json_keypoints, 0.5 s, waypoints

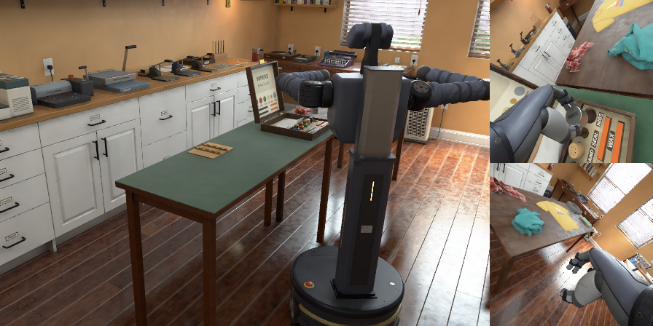R 520 -399 983, 17 -3 -98, 97 -16 18, 39, tips 15 20 124, 24 74 126, 7 74 125, -10 40 66, -21 39 59. L 702 65 898, 0 0 -100, -98 -21 0, 35, tips 16 -23 124, 24 -73 125, 6 -72 125, -10 -43 56, -22 -42 51. Base. Camera -1725 606 1510, 93 -6 -37, -5 -100 3
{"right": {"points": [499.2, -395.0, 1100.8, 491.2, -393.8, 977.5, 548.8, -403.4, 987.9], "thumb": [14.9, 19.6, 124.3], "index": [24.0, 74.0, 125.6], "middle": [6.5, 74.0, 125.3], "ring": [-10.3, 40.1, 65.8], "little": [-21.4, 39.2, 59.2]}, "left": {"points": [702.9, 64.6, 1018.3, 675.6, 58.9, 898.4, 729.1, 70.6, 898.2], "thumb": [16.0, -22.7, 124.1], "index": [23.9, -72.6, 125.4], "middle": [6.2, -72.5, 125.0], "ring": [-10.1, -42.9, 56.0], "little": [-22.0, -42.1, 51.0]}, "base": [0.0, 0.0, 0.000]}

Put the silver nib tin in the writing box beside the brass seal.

{"right": {"points": [499.1, -394.9, 1100.9, 491.2, -393.6, 977.6, 548.7, -403.2, 988.0], "thumb": [15.0, 19.5, 124.3], "index": [23.9, 73.6, 125.6], "middle": [6.5, 73.6, 125.2], "ring": [-10.4, 40.1, 65.7], "little": [-21.6, 39.5, 58.6]}, "left": {"points": [718.6, 59.3, 990.2, 699.5, 54.9, 870.1, 738.5, 64.1, 870.3], "thumb": [17.2, -35.7, 121.1], "index": [23.1, -65.6, 124.2], "middle": [6.0, -66.7, 123.7], "ring": [-10.2, -43.2, 55.8], "little": [-21.7, -42.2, 51.2]}}
